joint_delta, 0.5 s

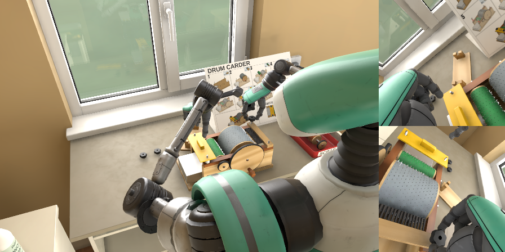R joints 76 34 -66 60 100 -73 -57, 604 -161 997, 1 -2 -100, 25 97 -1, 12, tips 17 28 124, 15 65 125, 7 45 63, -10 43 56, -22 42 50. L joints 56 22 -45 102 26 -99 46, 542 73 1053, -1 3 -100, -100 -1 1, 35, tips 15 -12 124, 15 -81 125, 7 -43 74, -10 -41 66, -21 -39 60. Torso joints 320. Base. Camera -215 331 1655, 77 -22 -59, -31 -95 -5

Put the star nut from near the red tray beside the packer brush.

R497501500501499502499488t500511497i501490497r500500500l500500500 L500500500500500500500501t500500500i500500500m500500500r500500499l500500500 B500500500
